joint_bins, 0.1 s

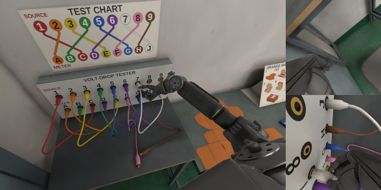R joints 19 46 -20 93 82 -53 145, 579 -243 1081, 72 69 1, -7 9 -99, 9, tips 10 30 103, 20 53 105, 5 50 105, -8 35 48, -18 35 43. L joints -52 5 0 114 0 -46 0, 121 222 793, -34 6 -94, -94 4 34, 81, tips 13 10 103, 18 -89 104, 3 -90 105, -11 -90 102, -24 -88 86. Torso joints 904. Base. Head -26 47. Camera 119 -35 1574, 62 -30 -73, -43 -90 0

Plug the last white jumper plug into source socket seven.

130 127 127 125 128 127 127 0 128 129 128 128 128 128 128 128 128 128 128 128 128 128 128 128 128 128 128 128 128 128 255 128 128 128 128 128 128 128 128 128 128 128 128 128 128 128 128 128 128 128 128 128
